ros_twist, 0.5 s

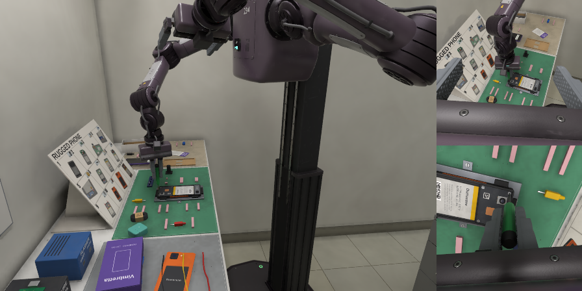R 421 -110 106, 0 0 -100, 100 9 0, 14. L 353 174 557, 15 -88 -45, -99 -11 -13, 110. Base. Camera 504 862 562, -30 -89 -34, -95 32 0

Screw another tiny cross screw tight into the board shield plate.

right_twist: {linear: {x: -0.002, y: 0.000, z: 0.016}, angular: {x: 0.00, y: 0.00, z: 0.00}}
right_gripper: {position: 0.000}
left_twist: {linear: {x: 0.000, y: 0.000, z: 0.000}, angular: {x: 0.00, y: 0.00, z: 0.00}}
left_gripper: {position: 0.110}
cmd_vel: {linear: {x: 0.000, y: 0.000}, angular: {z: 0.000}}
